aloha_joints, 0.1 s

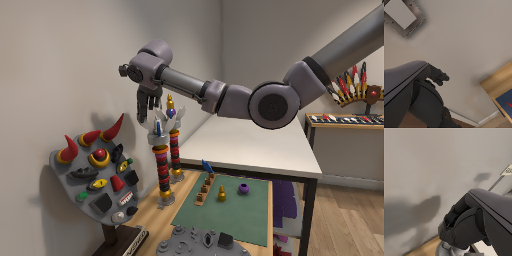R joints 45 -5 68 -29 -81 57, 700 -293 336, 18 10 -98, 59 -81 3, 3, tips 15 38 124, 21 56 126, 5 56 125, -12 43 56, -28 40 51. L joints 25 25 92 25 -80 1, 592 424 282, 0 0 -100, -100 0 0, 96, tips 15 12 123, 26 -105 124, 5 -106 125, -16 -106 122, -40 -102 103. Torso joints 650. Base. Camera 307 264 500, 35 -89 -30, -94 -34 -6
[0.438, 0.439, 1.610, 0.436, -1.398, 0.017, 1.00, 0.015, 0.012, 0.123, 0.026, -0.105, 0.124, 0.005, -0.106, 0.125, -0.016, -0.106, 0.122, -0.040, -0.102, 0.103, 0.777, -0.087, 1.182, -0.510, -1.408, 0.991, 0.03, 0.015, 0.038, 0.124, 0.021, 0.056, 0.126, 0.005, 0.056, 0.125, -0.012, 0.043, 0.056, -0.028, 0.040, 0.051, 0.650, 0.000, 0.000, 0.000]

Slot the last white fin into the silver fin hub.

[0.438, 0.439, 1.610, 0.436, -1.398, 0.017, 1.00, 0.015, 0.012, 0.123, 0.026, -0.105, 0.124, 0.005, -0.106, 0.125, -0.016, -0.106, 0.122, -0.040, -0.102, 0.103, 0.768, -0.088, 1.184, -0.512, -1.403, 0.994, 0.00, 0.018, 0.054, 0.118, 0.020, 0.045, 0.122, 0.005, 0.049, 0.121, -0.012, 0.043, 0.056, -0.027, 0.040, 0.051, 0.650, 0.000, 0.000, 0.000]
